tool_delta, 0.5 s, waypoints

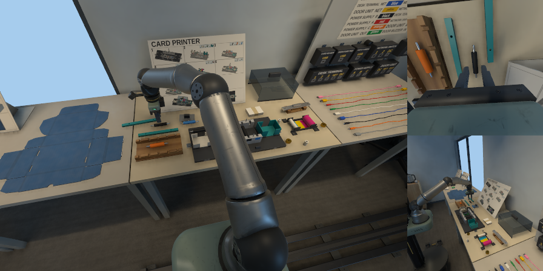R -226 614 624, 0 100 0, -20 0 98, 29. Base. Head -11 50. Camera 671, 0 77 64, 100 0 0

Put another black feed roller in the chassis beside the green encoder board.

R500501542499501500500 B500500500
